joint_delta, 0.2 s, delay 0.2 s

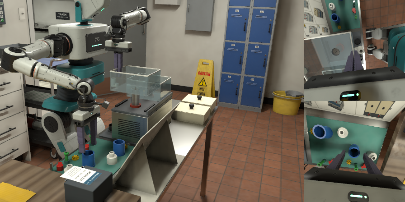R joints 82 83 -100 102 85 -72 21, 382 -469 94, 0 0 -100, -2 -100 0, 73. L joints 117 -4 -94 90 117 -85 1, 333 -102 321, 0 -1 -100, -100 2 0, 3. Torso joints 359. Base. Camera 1041 -1440 687, -34 88 -32, 93 37 3

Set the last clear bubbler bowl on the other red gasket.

R500500500501500500501500 L495499494511488511509497 B500500500
